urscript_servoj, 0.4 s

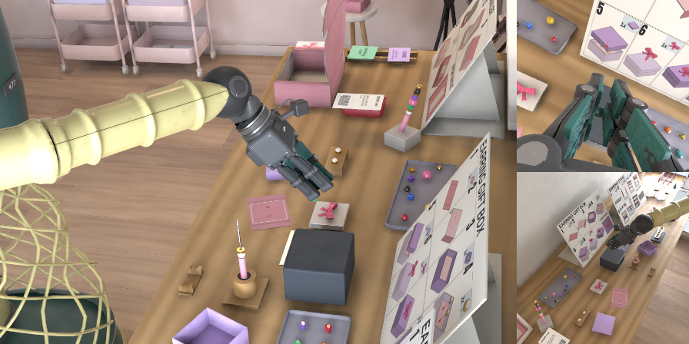R joints 101 51 76 104 64 59 56, 885 -240 195, 61 6 -79, 10 -100 0, 12. Torso joints 606. Camera 1055 -1343 945, -20 82 -54, 98 19 -8
servoj([1.7575, 0.8901, 1.3323, 1.8112, 1.1217, 1.0352, 0.9845])
rq_move(229)
set_torso([0.606])

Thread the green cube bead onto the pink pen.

servoj([1.8190, 1.0395, 1.3107, 1.9913, 1.0882, 1.1518, 1.1294])
rq_move(239)
